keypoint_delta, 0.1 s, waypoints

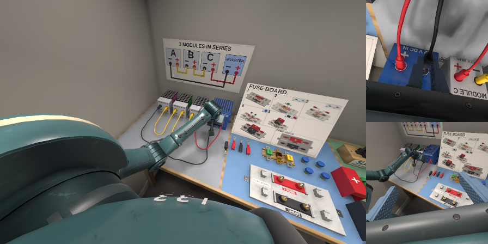R 404 86 -64, -26 40 88, 96 2 28, 110. L 168 490 508, 21 85 48, -92 1 39, 14. Base. Head 34 43. Camera 566, 0 68 73, 100 0 0

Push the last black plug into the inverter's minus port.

R500500500 L500500499513500496487501507 B500500500 E498500
